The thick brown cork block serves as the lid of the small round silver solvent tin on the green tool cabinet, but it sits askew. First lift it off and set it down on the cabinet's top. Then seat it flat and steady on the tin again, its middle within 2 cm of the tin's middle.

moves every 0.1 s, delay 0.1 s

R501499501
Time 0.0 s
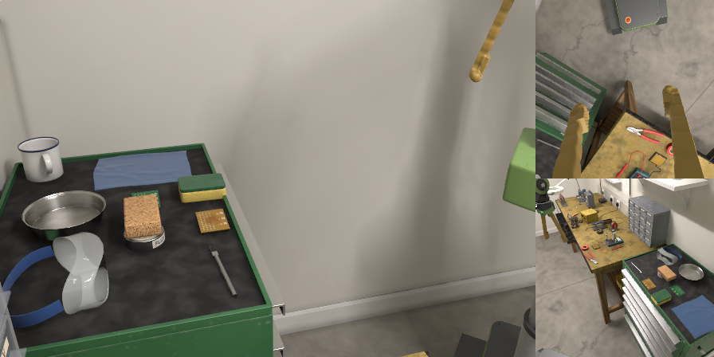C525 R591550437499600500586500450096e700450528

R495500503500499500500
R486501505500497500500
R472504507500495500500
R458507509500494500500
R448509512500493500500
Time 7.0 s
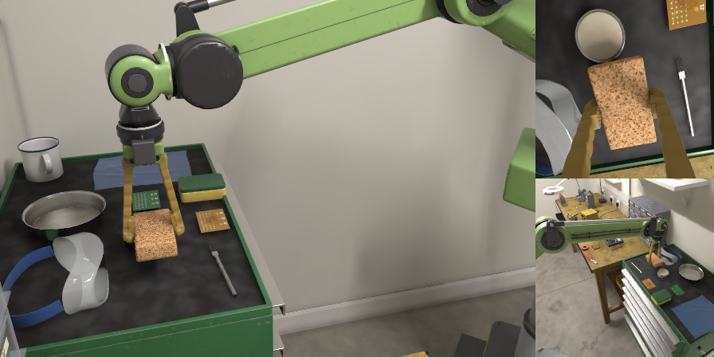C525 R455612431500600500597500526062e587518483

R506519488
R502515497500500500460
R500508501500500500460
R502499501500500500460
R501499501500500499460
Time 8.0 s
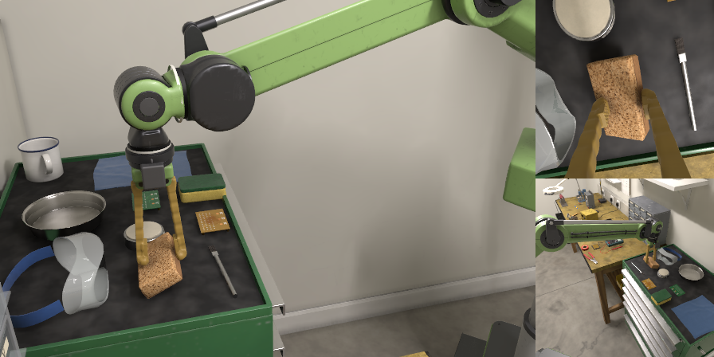C525 R457616428499600500597501525041e587518481

R499504501
hold
hold
hold
hold
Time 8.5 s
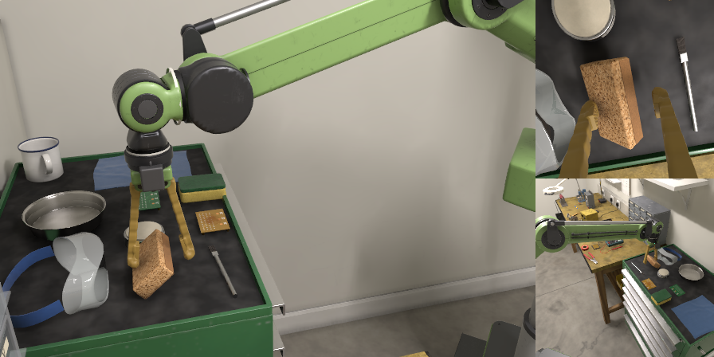C525 R457618428500600500597500525077e587519481

hold
R500498502500500500519
R500494501
R500488501
R500486501
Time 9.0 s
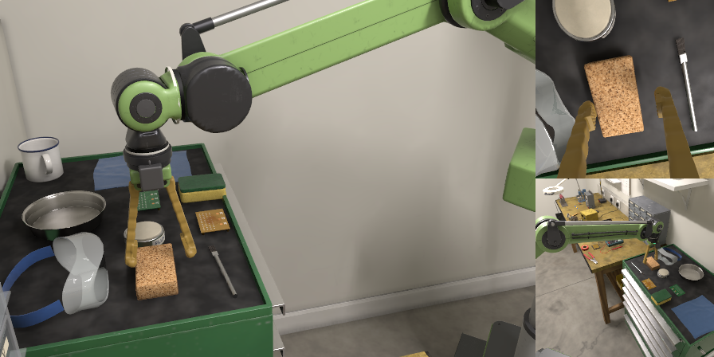C525 R457616428500600500597500525079e587519481

R500487501
R500491501
hold
hold
hold
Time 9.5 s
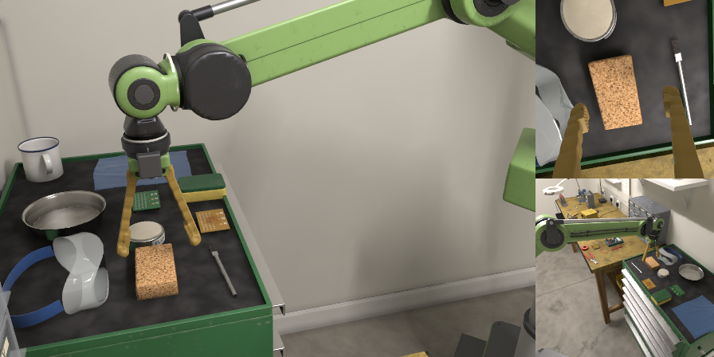C525 R457612428500600500597500525096e588517481

R496503501500500500485
R492509501500501500500
R492519501
R496524501500501500500
R498520501
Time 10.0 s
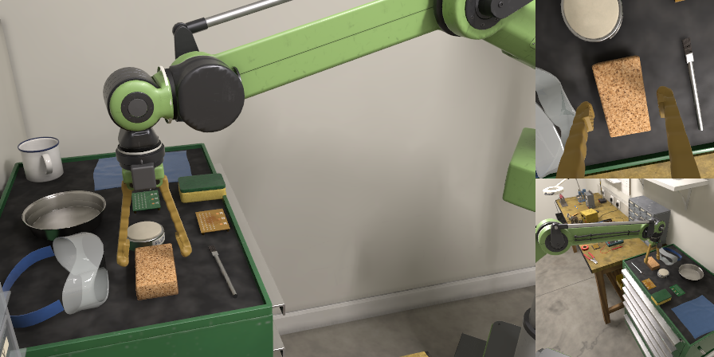C525 R454619428500600500597500524081e585523481

R499514501
R500506501
hold
hold
R500499501500500500460
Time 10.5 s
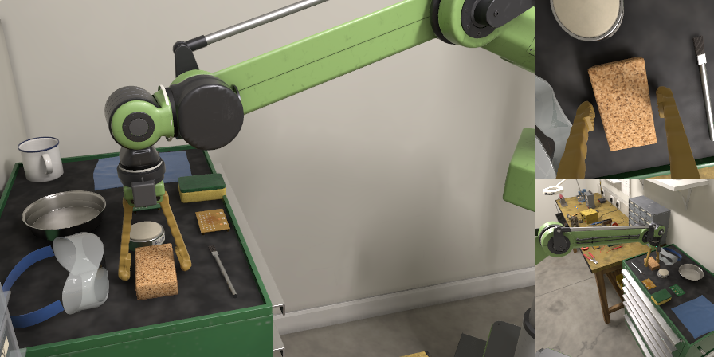C525 R454624428500600500597500524081e584525480

R500499501500500500460
R500499501500500500460
R501498500500500500460
R501498500500500500460
R500499501500500500460
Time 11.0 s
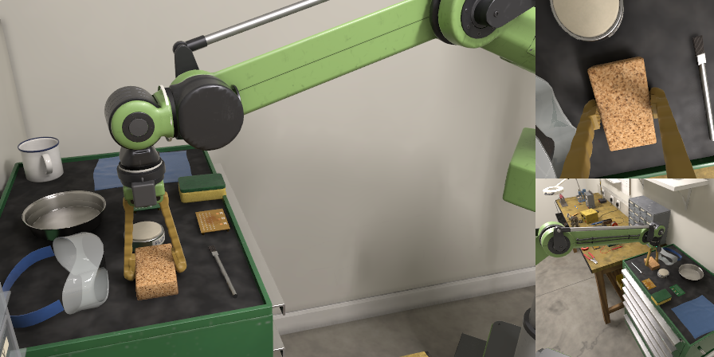C525 R454624428500600500597499524064e584525480

R500499501500500500490
R500499501500500500490
R500499501500500500490
hold
hold
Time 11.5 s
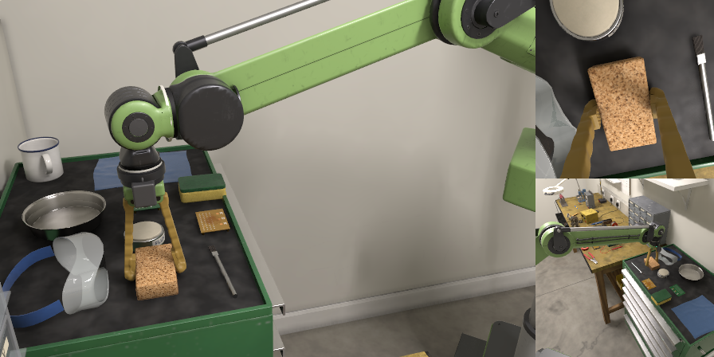C525 R454624428501600500597499524063e584525480

hold
hold
hold
R500490501
R499479502
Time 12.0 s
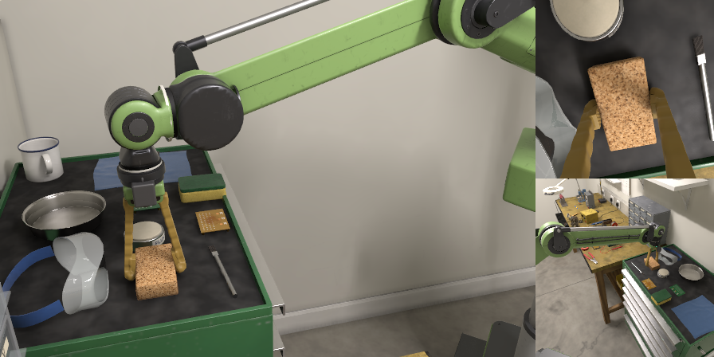C525 R454623428501600500597499524063e584525480

R497468511
R492464523500499501500
R486474538499499501500
R483489547
R482499549
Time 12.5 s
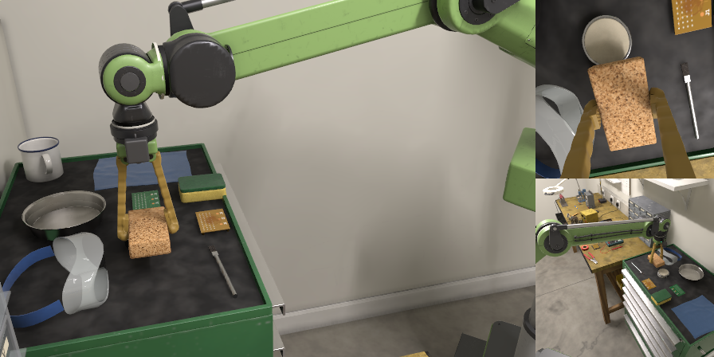C525 R450610439500600500597500525063e584521485

R484503543
R490506529
R494509517
hold
R499501502500499500500
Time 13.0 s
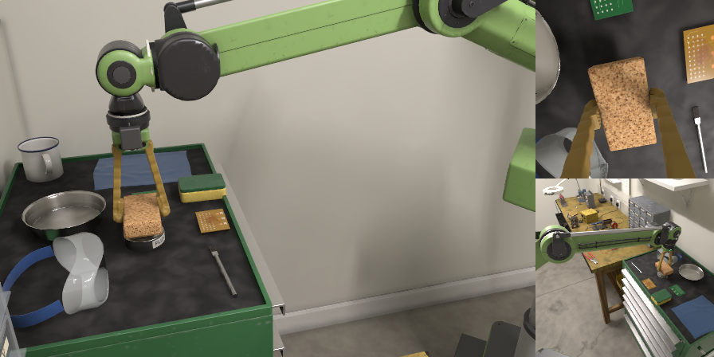C525 R443613455500600500597500525063e581524493

hold
hold
R501504502
R501508502
R500509501
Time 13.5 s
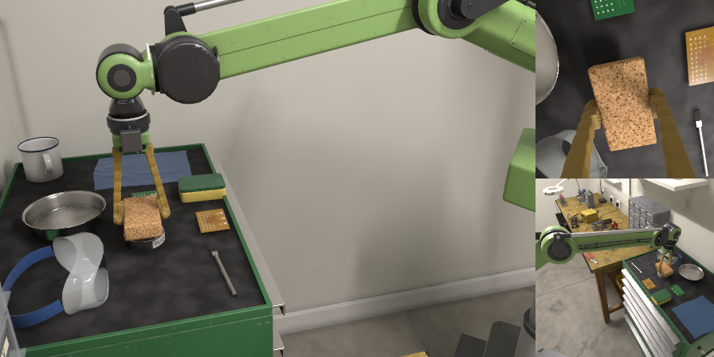C525 R443615455500600500597500526063e580524493

R500507501501500500500
R501504501
hold
hold
hold
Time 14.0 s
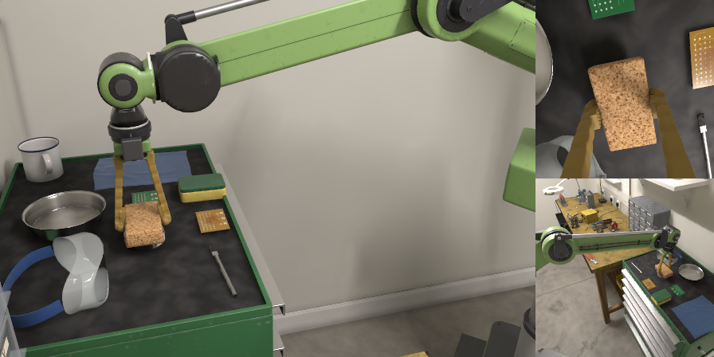C525 R444617455500600501597500526063e580525493

R500499501500500501514
hold
hold
hold
hold
